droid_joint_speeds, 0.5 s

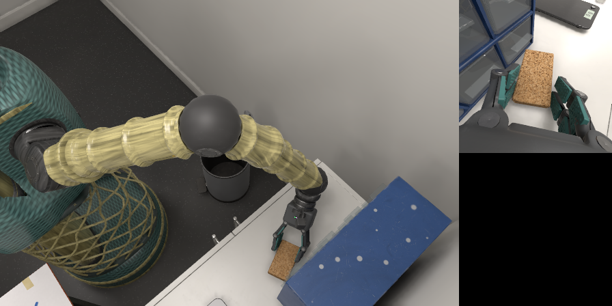R joints 139 38 -24 100 -59 -68 -13, 439 -751 838, -65 -34 -68, -34 93 -14, 64. Torso joints 569. Camera 163 -873 2006, 27 37 -89, 76 -65 -4

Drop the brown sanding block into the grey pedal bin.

[0.05, -0.07, 0.04, 0.08, 0.05, -0.04, 0.05, 0.51, 0.001]
